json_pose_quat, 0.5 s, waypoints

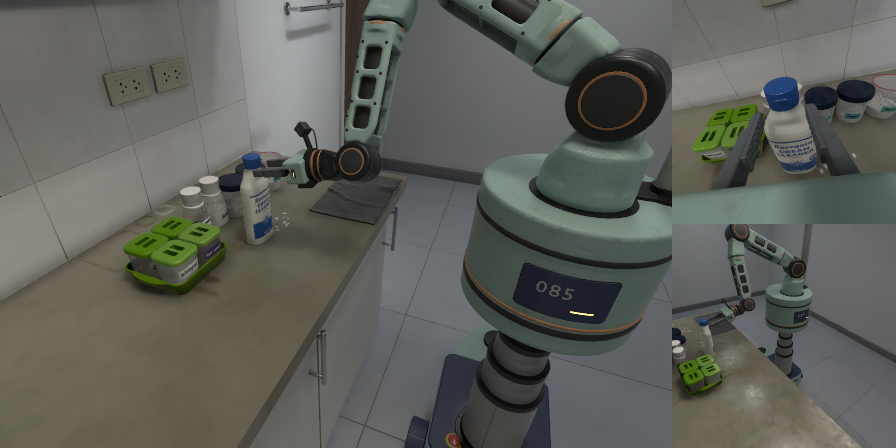R 100 -623 191, 0 -98 -21, -100 0 0, 47. Camera 776 -162 537, -79 -33 -52, -39 92 0
{"arm": {"position": [0.100, -0.623, 0.191], "rotation": [0.443, 0.551, -0.549, 0.445], "gripper": 0.047}}

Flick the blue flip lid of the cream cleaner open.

{"arm": {"position": [0.100, -0.641, 0.191], "rotation": [0.463, 0.536, -0.533, 0.463], "gripper": 0.000}}
